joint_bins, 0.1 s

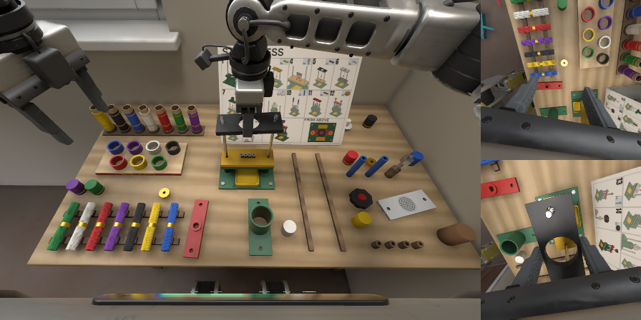R joints 90 16 -90 90 -90 90 -16, 441 -16 221, 0 0 -100, 100 -1 0, 58. L joints 88 65 -68 122 -80 108 -51, 350 261 310, 0 0 -100, 94 -34 0, 69. Torso joints 434. Base. Head 0 55. Camera 112 0 536, 57 0 -82, 0 -100 0

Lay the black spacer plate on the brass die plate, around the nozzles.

122 127 124 127 122 122 128 92 128 128 128 128 128 128 128 161 128 128 128 128 128 128
